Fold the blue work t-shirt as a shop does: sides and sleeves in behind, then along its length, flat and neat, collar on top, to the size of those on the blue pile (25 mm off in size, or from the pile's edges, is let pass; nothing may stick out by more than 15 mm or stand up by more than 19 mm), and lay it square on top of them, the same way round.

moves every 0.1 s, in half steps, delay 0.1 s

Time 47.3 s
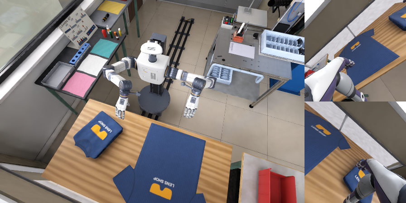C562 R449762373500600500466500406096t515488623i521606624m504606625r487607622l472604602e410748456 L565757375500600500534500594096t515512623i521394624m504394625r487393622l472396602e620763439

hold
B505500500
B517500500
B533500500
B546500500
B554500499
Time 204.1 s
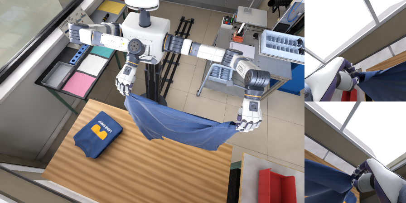C562 R469666355488596474460472413000t516542623i521557626m504557625r488552622l472554609e407629421 L598666309495596472516528595000t516456622i521442625m504443624r488446622l472444609e617668415

R490478475492496503500 L494478477492498501500
R487476472490496504500 L494476473490498502500
R487474468490494504500 L493474471490496502500
R486476466490494504500 L493476471488496502500
R486478464488494504500 L493476471488496502500
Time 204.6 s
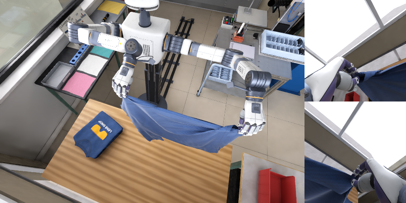C562 R466659347487593467465464413000t516542623i521557626m504557625r488552622l472554609e406629422 L596660302495593464513536592000t516456622i521442625m504443624r488446622l472444609e615664411

R488482463488494504500 L493480469488496502500
R488484463488494504500e496500501 L493484467488496502500
R486488462488494504500e496500501 L493490467488496502500
R486492462488494504500 L491492467488496500500
R486498462490494502500 L491496467489496498500
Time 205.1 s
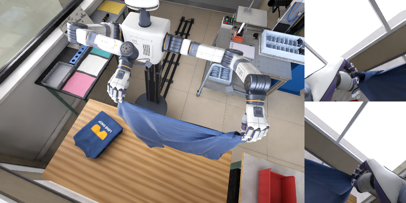C562 R463655338485590458471456415000t516542623i521557626m504557625r488552622l472554609e405629422 L595656294495590456510544589000t516456622i521442625m504443624r488446622l472444609e613662408

R486500462490496500500 L491498467489496498500
R486500460488496500500 L490500465489496498500
R486500460488496498500 L490502465489496498500
R484500460489496498500 L490502465489496498500
R484500460490496500500e495512495 L488500465489496496500
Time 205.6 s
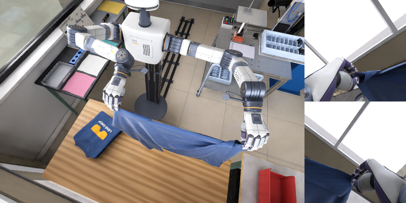C562 R460655327487585450474448419000t516542623i521557626m504557625r488552622l472554609e404633420 L592655285498585448508552585000t516456622i521442625m504443624r488446622l472444609e610660404

R483500458490496500500e497512494 L488500465489496496500
R485500458488496498500e497514494 L488500465489496496500
R485500458488496498500 L490500463489496498500
R485500458488494500500 L490500463489494498500
R485500456490494500500 L488500463489494496500e481488481
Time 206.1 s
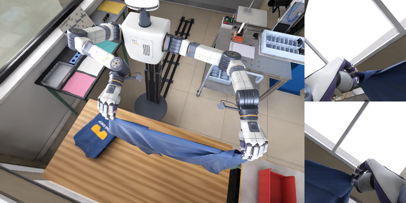C562 R456655316490580441476441423000t517542623i521557626m504557625r488552622l472554609e403637418 L590655275502580440507559580000t516456622i521442625m504443624r488446622l472444609e607659399

R483500456489496498500 L488500463489496496500
R483502456489496498500 L488498463489496496500
R485500456488496498500 L490502463489496498500
R485500456488496500500e506516489 L488500461489496498500
R485500456490496500500e508516489 L488500461489496498500
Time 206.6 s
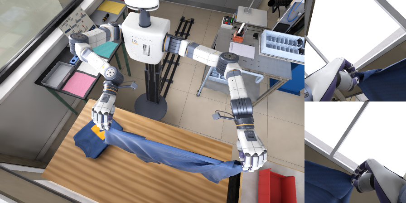C562 R452655305493575434479434428000t517542622i521557626m504557625r488552622l472554609e403643415 L587655266507575434505566575000t516456622i521442625m504443624r488446622l472444609e601657394

R485500454489496498500e510518488 L488502461489496496500
R485502454488496498500e512524486 L490502461489494496500
R485500454488496500500e516522485 L487500459489494496500
R483502454490496500500e518522485 L486500462489496498500
R483500456489496498500e520520485 L488500463491496497500
